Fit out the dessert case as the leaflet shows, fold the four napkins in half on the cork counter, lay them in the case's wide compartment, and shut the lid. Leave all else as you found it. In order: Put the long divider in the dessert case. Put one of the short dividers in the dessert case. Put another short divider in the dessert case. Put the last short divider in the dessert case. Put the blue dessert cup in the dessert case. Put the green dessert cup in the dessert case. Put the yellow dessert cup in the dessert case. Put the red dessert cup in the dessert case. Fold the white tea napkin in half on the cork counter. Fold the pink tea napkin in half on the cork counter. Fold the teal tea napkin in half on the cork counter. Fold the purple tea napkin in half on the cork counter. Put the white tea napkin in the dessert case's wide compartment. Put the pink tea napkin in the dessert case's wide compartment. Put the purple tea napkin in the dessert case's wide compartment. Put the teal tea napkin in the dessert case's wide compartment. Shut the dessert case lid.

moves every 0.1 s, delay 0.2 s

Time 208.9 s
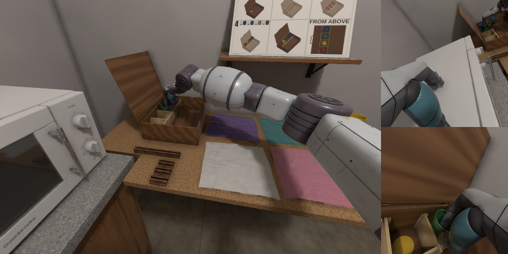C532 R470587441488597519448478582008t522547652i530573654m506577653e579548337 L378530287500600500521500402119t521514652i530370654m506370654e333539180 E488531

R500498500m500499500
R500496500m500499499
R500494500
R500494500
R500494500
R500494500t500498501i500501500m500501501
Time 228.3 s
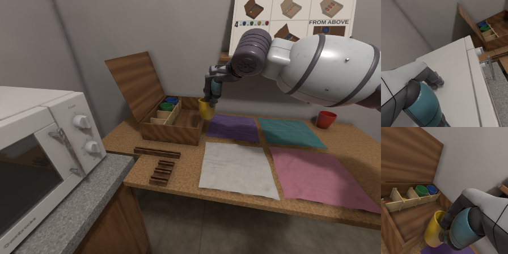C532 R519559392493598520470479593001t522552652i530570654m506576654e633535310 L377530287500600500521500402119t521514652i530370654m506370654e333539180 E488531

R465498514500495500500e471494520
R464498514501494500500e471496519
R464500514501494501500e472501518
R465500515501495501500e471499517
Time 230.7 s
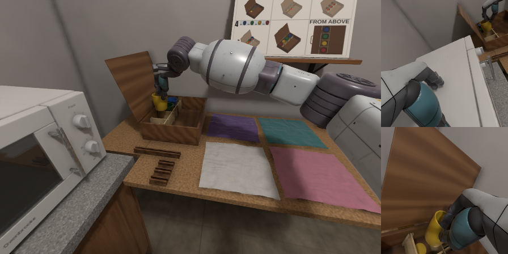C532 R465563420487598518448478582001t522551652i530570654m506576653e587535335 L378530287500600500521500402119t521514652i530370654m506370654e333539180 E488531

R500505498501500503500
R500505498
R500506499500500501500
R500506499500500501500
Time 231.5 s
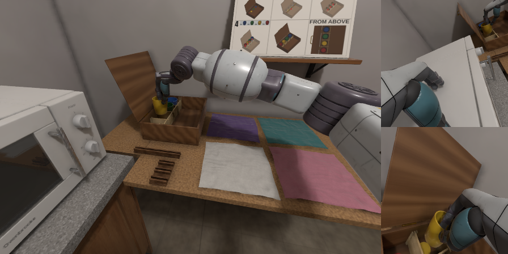C532 R465568419483597519449475582001t522551652i530570654m506575653e590540334 L378530287500600500521500402119t521514652i530370654m506370654e333539180 E488531

R501506499
R501505500
R500506500
R500506500e500500500
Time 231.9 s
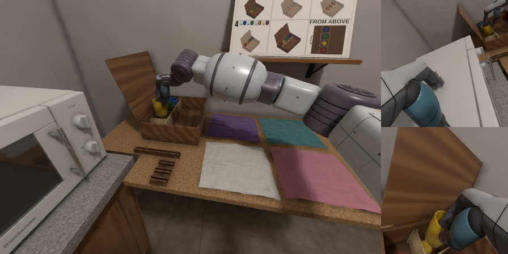C532 R465571419483597519449475582001t522551652i530570654m506575653e591541334 L378530287500600500521500402119t521514652i530370654m506370654e333539180 E488531

R500506500e501501500
R500504500e501501500
R500506499e501503500
R500504500e502502499
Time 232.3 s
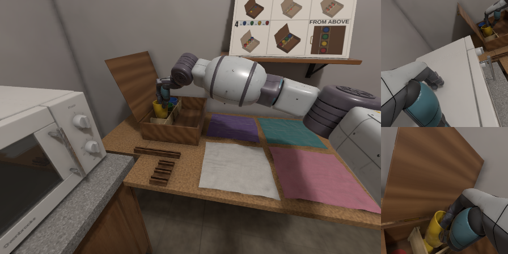C532 R465573419483597519449475582001t522551652i530570654m506575653e591542334 L378530287500600500521500402119t521514652i530370654m506370654e333539180 E488531

R500506500e500503500
R500506500e500503500
R500506500e500503500
R500505500e500502500
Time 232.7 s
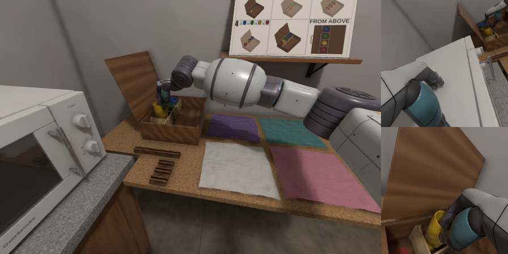C532 R465575419483597519449475582001t522551652i530570654m506575653e591543334 L378529287500600500521500402119t521514652i530370654m506370654e333538180 E488531

R500505500
R500505500
R500506500
R500506500
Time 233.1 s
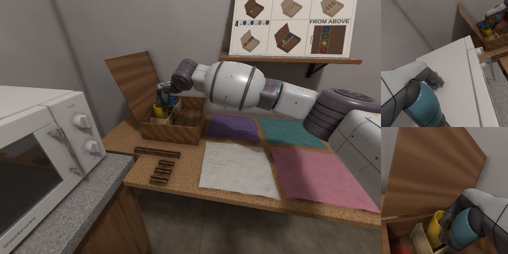C532 R465578419483597519449475582001t522551652i530570654m506575653e591544334 L378530287500600500521500402119t521514652i530370654m506370654e333539180 E488531

R500506500
R500505500
R500505499
R500505499
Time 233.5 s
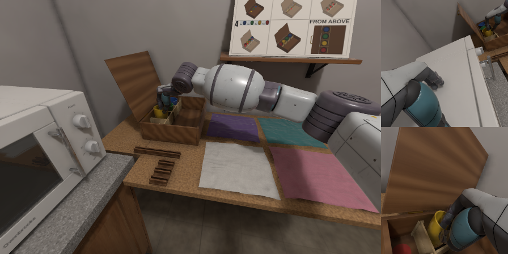C532 R465580419483597519449475582001t522551652i530570654m506575653e591545334 L378530287500600500521500402119t521514652i530370654m506370654e333539180 E488531

R500506500
R500506500
R500505500
R500505500
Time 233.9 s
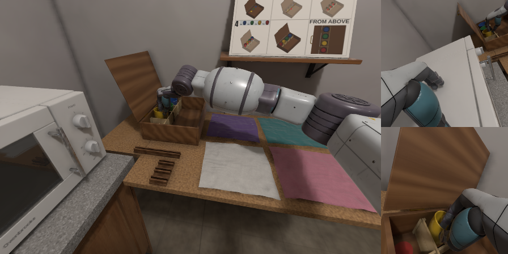C532 R465583419483597519449475582001t522551652i530570654m506575653e591547334 L378530287500600500521500402119t521514652i530370654m506370654e333539180 E488531

R501504500
R500504500
R500503500t501516494i499485494m500494498
R500503499
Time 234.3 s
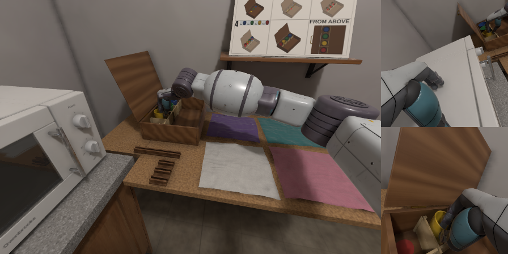C532 R465585419483597519449475582001t522551652i530570654m506575653e591548334 L378530287500600500521500402119t521514652i530370654m506370654e333539180 E488531

R500503499
R500504500
R500504501
R500499501
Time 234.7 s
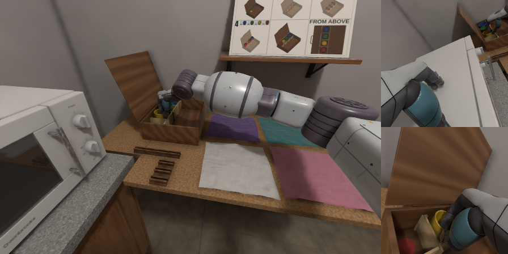C532 R465586419483597519449475582001t521551652i529570654m506575653e591549334 L378530287500600500521500402119t521514652i530370654m506370654e333539180 E488531

hold
hold
hold
hold
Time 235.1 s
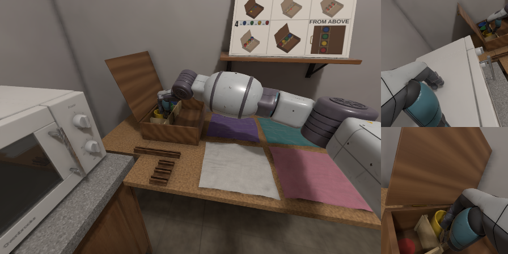C532 R465586419483597519449474582001t521551652i529570654m506575653e591549334 L378530287500600500521500402119t521514652i530370654m506370654e333539180 E488531

hold
R501501500t501508498i500493498m500497499
Rt499500500i500499500m500499500
Rt500499500i500501500m500501500
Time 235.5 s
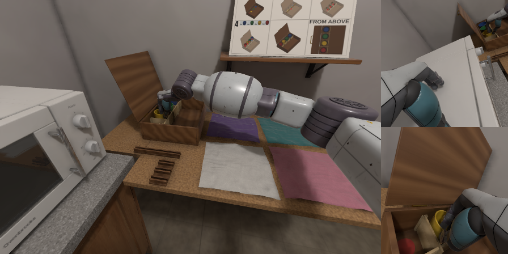C532 R465586419483597519449474582001t521551652i529570654m506575653e591549334 L378530287500600500521500402119t521514652i530370654m506370654e333539180 E488531

hold
Rt500500499i500501500m500501500
Rt500499500i500501500m500502500
Rt500498500i500502500m500503500
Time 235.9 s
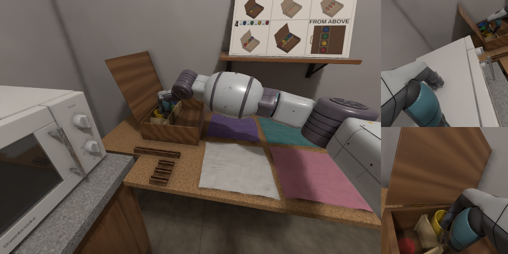C532 R465587419482597519449474582005t521549652i529571654m506577653e591549334 L378530287500600500521500402119t521514652i530370654m506370654e333539180 E488531

hold
hold
hold
Rm500499500
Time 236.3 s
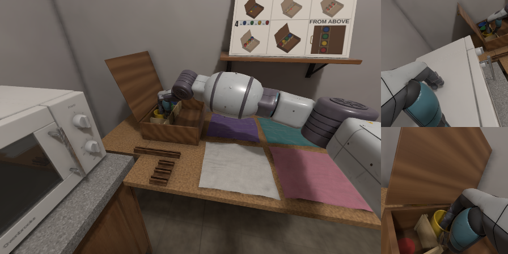C532 R465587419482597519449474582009t520547652i529573654m506580653e591549334 L378530287500600500521500402119t521514652i530370654m506370654e333539180 E488531

hold
hold
hold
R500499500
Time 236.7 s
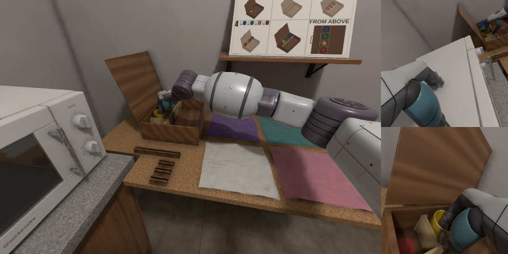C532 R465587419482597519449474582009t520547652i529573654m506579653e591549334 L378530287500600500521500402119t521514652i530370654m506370654e333539180 E488531

R500497500
R500495500
R500494500
R500494500t500497500i500501500
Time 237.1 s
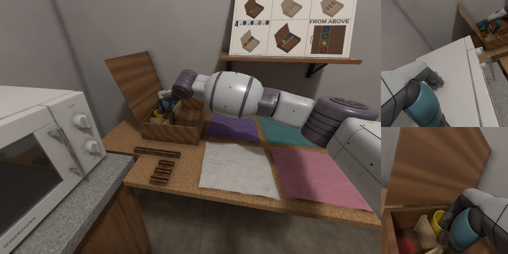C532 R465586419482597519449474582009t521547652i529573654m506579653e591549334 L378530287500600500521500402119t521514652i530370654m506370654e333539180 E488531

R499494500t501495501i501502500
R499494500t501495501m500500501
R500494500t501496501i501502500
R501494500m500499501
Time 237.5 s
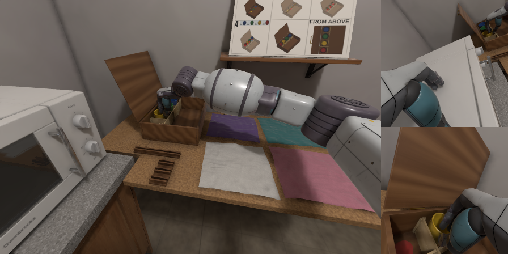C532 R465584419482597519449474582012t521545652i529574654m506579653e591548334 L378530287500600500521500402119t521514652i530370654m506370654e333539180 E488531

R501494500t500498500m500498500
R500494500m500497500
R500494500t500499500m500498500
R500494500
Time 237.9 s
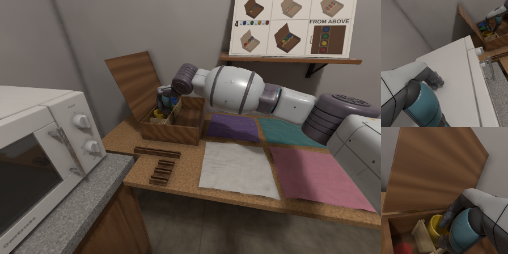C532 R465581419482597519449474582016t521541653i530576654m506578654e591547334 L378530287500600500521500402119t521514652i530370654m506370654e333539180 E488531

R500495500
R500495500
hold
R500498500
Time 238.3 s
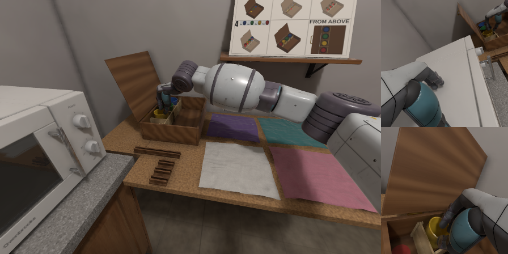C532 R465579419482597519449474582016t521540653i530576654m506576655e591546334 L378530287500600500521500402119t521514652i530370654m506370654e333539180 E488531

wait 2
R501500500t500499500i500501500m500501500
R505497497499501500500t500496500i500504500m500504500
R511494493499502499500
R520488486498502497500e517487494
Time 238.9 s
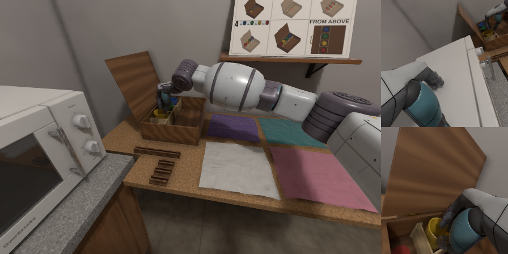C532 R465578419483597519449474582016t521540653i530576654m506576655e591546334 L378530287500600500521500402119t521514652i530370654m506370654e333539180 E488531

R527485481497503496500e522484492
R533481478496504496500e525483490
R535482477495504495500e526486489
R537482478496504495500e526486488
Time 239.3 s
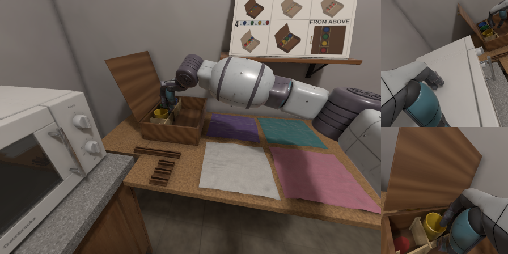C532 R473574414486597517451478584023t521536653i530580654m506580655e597542332 L377530287500600500521500402119t521514652i530370654m506370654e333539180 E488531

R539488479496505496500e528488486
R541491481496505497500
R543496482495505497500
R544500483495506498500
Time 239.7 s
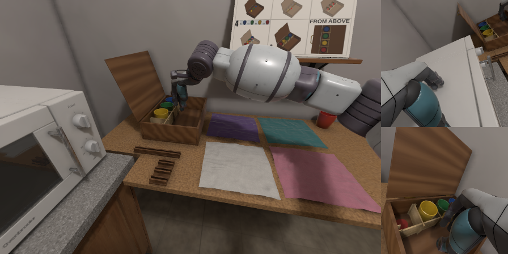C532 R488567405492599513455485588024t521536653i530580654m506580655e609536327 L377529287500600500521500402119t521514652i530370654m506370654e333539180 E488531

R544500484495506498500
R545501484495506498500e532497478
R545500484496505498500e531495477
R545500484496506498500
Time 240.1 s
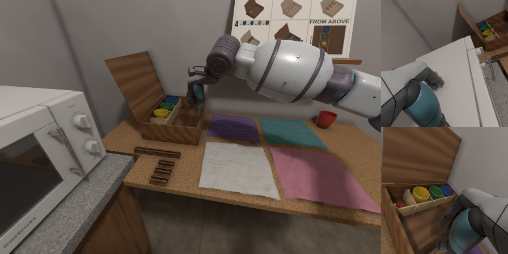C532 R506567398496600508462491592024t521536653i530580654m506580655e621536320 L377530287501600500521500402119t521514652i530370654m506370654e333539180 E488531

R544501483496506498500
R544499485496505499500
R545500487497504499500
R546501489498502499500e527501472
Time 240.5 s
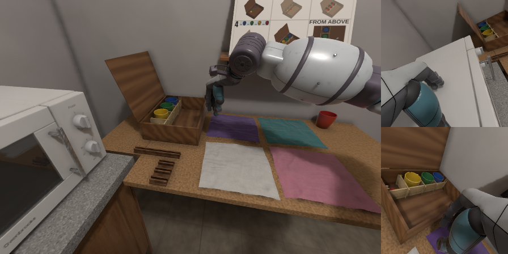C532 R524567391498600503470496595024t521536653i530580654m506580655e634535310 L377530287500600500521500402119t521514652i530370654m506370654e333539180 E488531

R547501491498501499500e527500470
R547501492e528503468
R547501493e526503467
R547503493
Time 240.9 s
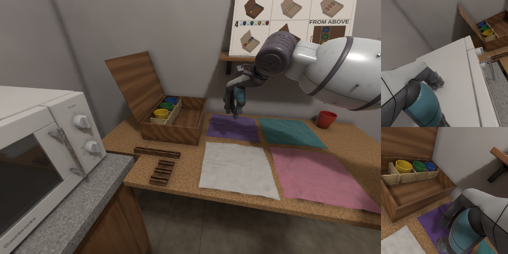C532 R543567386499600500473500596024t521536653i530580654m506580655e646537298 L377530287501600500521500402119t521514652i530370654m506370654e333539180 E488531

R547499494
R547503493
R548501493
R547501493
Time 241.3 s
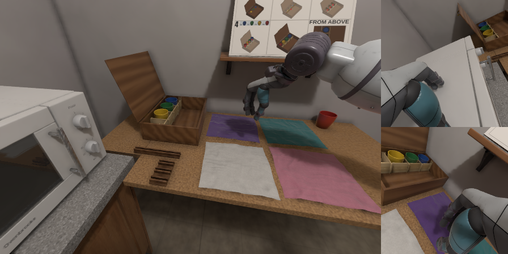C532 R562568384499600500474500596024t521536653i530580654m506580655e656538285 L377530287500600500521500402119t521514652i530370654m506370654e333539180 E488531

R547501493
R547501493
R548501493
R547502493
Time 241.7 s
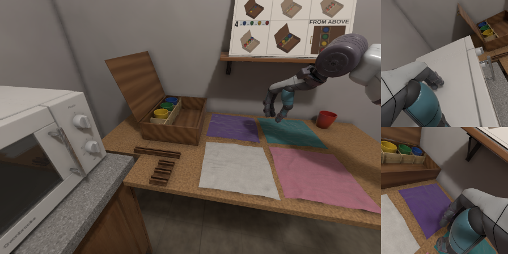C532 R579568381499600500474500596024t521536653i530580654m506580655e663540271 L377530287501600500521500402119t521514652i530370654m506370654e333539180 E488531

R547502493
R547501493
R547501493
R547501494
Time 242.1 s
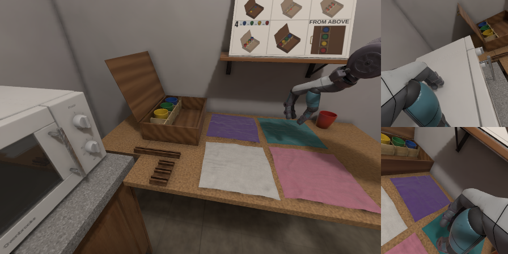C532 R601569378499600500474500596024t521536653i530580654m506580655e669540258 L377530287501600500521500402119t521514652i530370654m506370654e333539180 E488531

R547501494
R547501493e506502479
R547502494e505503481
R546502499e504503488
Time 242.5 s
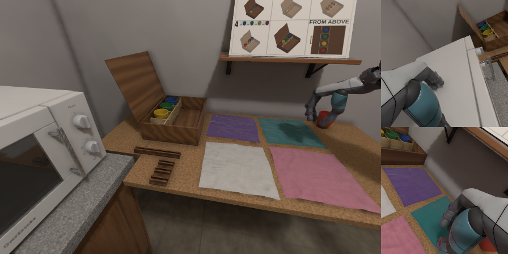C532 R621569375499600500474500596024t521536653i530580654m506580655e672540248 L377530287500600500521500402119t521514652i530370654m506370654e333539180 E488531

R544502506e501502496
R542504515
R540505522
R539504526
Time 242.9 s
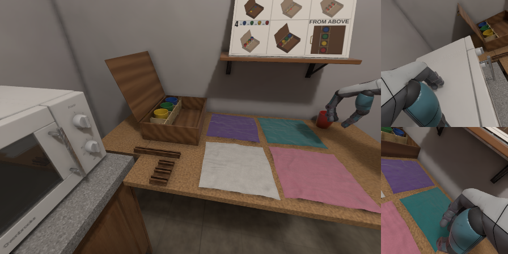C532 R640569375499600500474500596024t521536653i530580654m506580655e673541243 L377529287500600500521500402119t521514652i530370654m506370654e333539180 E488531

R539504526
R539505526
R539505526
R537505528
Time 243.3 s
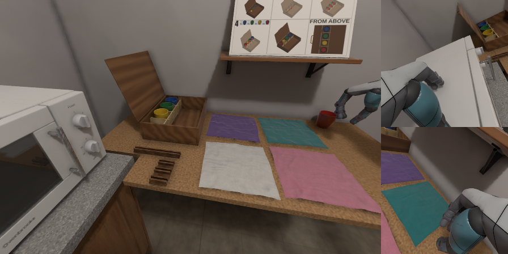C532 R656571384499600499474500596024t521536653i530580654m506580655e671541250 L378529287500600500521500402119t521514652i530370654m506370654e333538180 E488531

R534506530
R526508534e486497537
R519510538e483496541
R511510542e478496545
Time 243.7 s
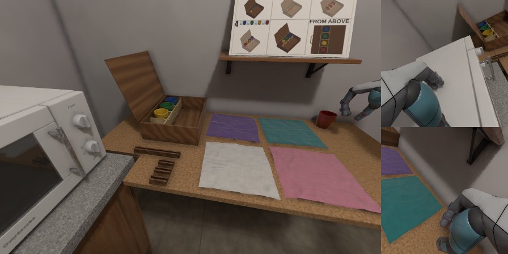C532 R671573396499600499474500596024t521536653i530580654m506580655e667541263 L378529287500600500521500402119t521514652i530370654m506370654e333538180 E488531

R507511541
R503507533
R502505522
R501502510
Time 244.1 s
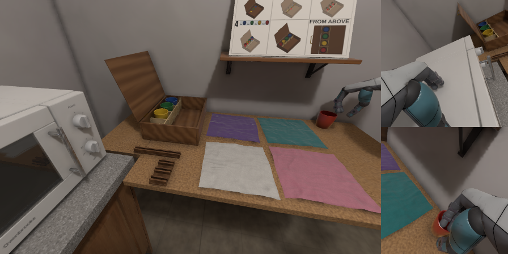C532 R677577410499600499474500596024t521536653i530580654m506580655e658539281 L378530287500600500521500402119t521514652i530370654m506370654e333539180 E488531

hold
hold
hold
hold
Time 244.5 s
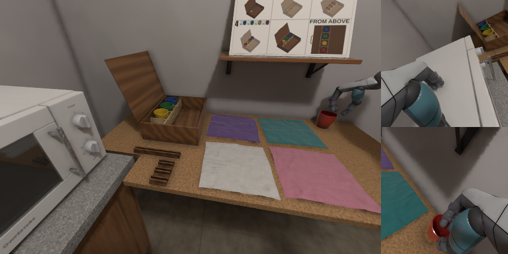C532 R678579417499600499474500596024t521536653i530580654m506580655e654539288 L378530287500600500521500402119t521514652i530370654m506370654e333539180 E488531

hold
hold
R500501500
R500502500
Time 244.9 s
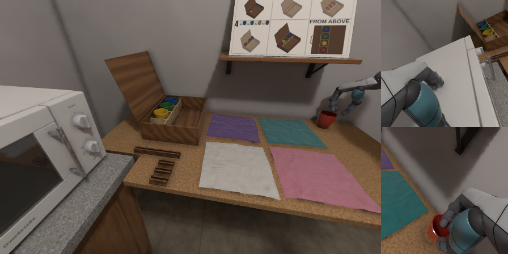C532 R678579417500600500474500597024t521536653i530580654m506580655e654539287 L378530287500600500521500402119t521514652i530370654m506370654e333539180 E488531

R500504501
R500505501
R501506500
R501506500501500500500
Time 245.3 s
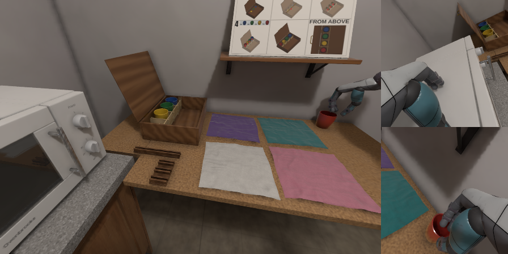C532 R678579417500600500474500597024t521536653i530580654m506580655e654540288 L378529287500600500521500402119t521514652i530370654m506370654e333539180 E488531

R501505500
R500505500
R500506500
R500507500
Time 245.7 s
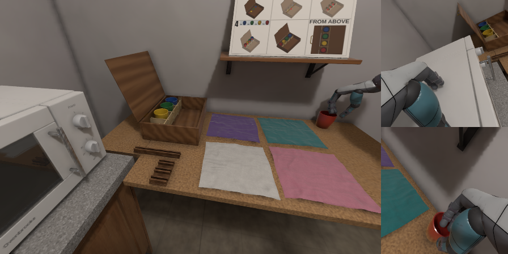C532 R678582418500600501474499597024t521536653i530580654m506580655e654541287 L378529287500600500521500402119t521514652i530370654m506370654e333539180 E488531

R501506500
R500506500
R500506500
R500506500
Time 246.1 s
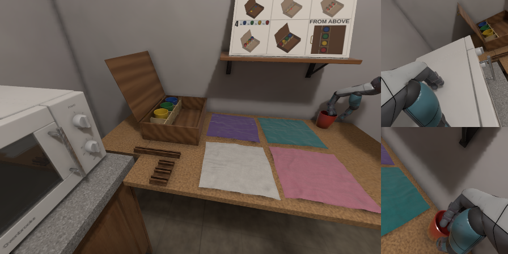C532 R678584417500600500474500597024t521536653i530580654m506580655e655542287 L378530287500600500521500402119t521514652i530370654m506370654e333539180 E488531

R500506500
R500505500
R500505500
hold
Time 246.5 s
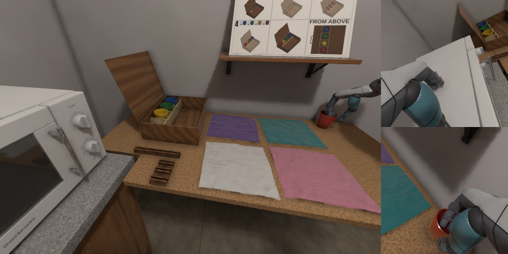C532 R678587418500600501474499597024t521536653i530580654m506580655e655542286 L378529287500600500521500402119t521514652i530370654m506370654e333539180 E488531

hold
R500500500
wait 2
Rt500503500i500498500m500496500
Rt500505500i500496500m500495500
Rm500495500
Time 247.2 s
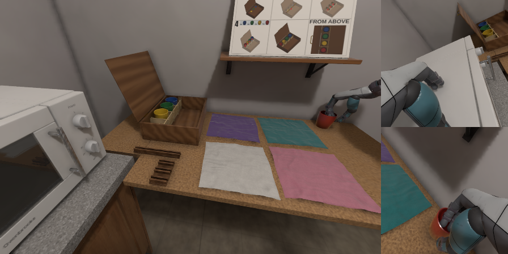C532 R678588418500600500474500597023t521536653i530580654m506580655e655543286 L378529287500600500521500402119t521514652i530370654m506370654e333539180 E488531

Rt500504500i500496500m500495500
Rt500503500i500496500m500499500
Rt500503500i500496500
Rt500503500i500496500
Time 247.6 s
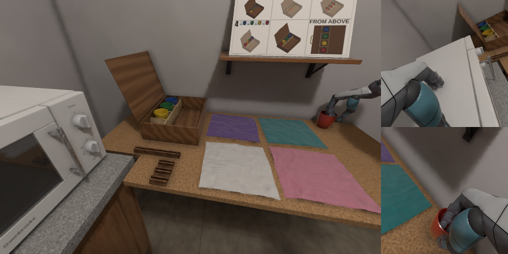C532 R678588418500600500474499597013t521541653i530575654m506574655e655543286 L378530287500600500521500402119t521514652i530370654m506370654e333539180 E488531

Rt500504500i500501500
hold
Rt500504500i500502500
Rt500504500
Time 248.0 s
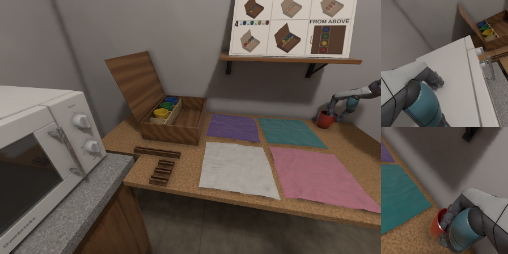C532 R678588418500600500474499597009t522545653i530572654m506575655e655543286 L378529287500600500521500402119t521514652i530370654m506370654e333539180 E488531

Rt500501500
Rt500504498i500496499m500497499
Rt501512495i500491497m500494498
Rt502520492i499486495m500492497
Rt502520492
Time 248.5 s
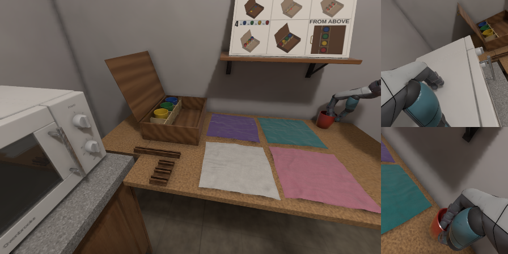C532 R678588418500600500474499597006t522548653i530574654m506575655e655543286 L378529287500600500521500402119t521514652i530370654m506370654e333539180 E488531

hold
Rm501493497
hold
hold
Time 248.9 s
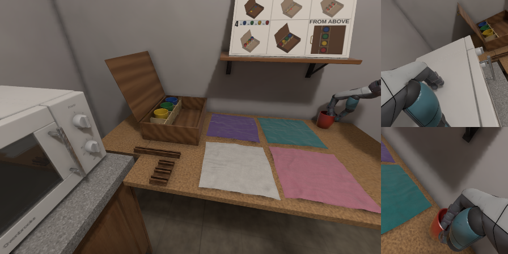C532 R678588418500600501474499597001t522550652i529571654m506573654e655543286 L378529287500600500521500402119t521514652i530370654m506370654e333539180 E488531

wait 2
R500499500
R500497500
R500493500
R500490500
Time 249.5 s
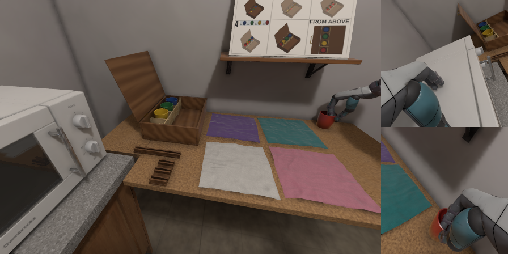C532 R678588418500600501474499597001t522550652i529571654m506572654e655543286 L378529287500600500521500402119t521514652i530370654m506370654e333539180 E488531

R500488499
R499488496
R498487489501500500500
R498487479502500501500
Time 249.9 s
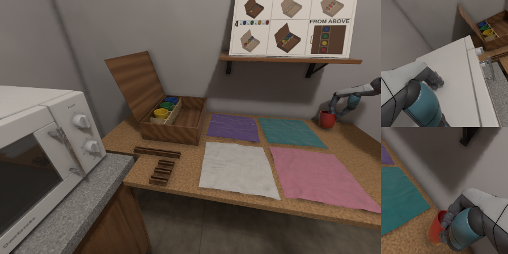C532 R678585417500600500474500596001t522551651i529572654m506573654e655542286 L378529287500600500521500402119t521514652i530370654m506370654e333539180 E488531

R497488470503500501500
R496488464504500501500
R494488461504500502500
R493489461504499502500
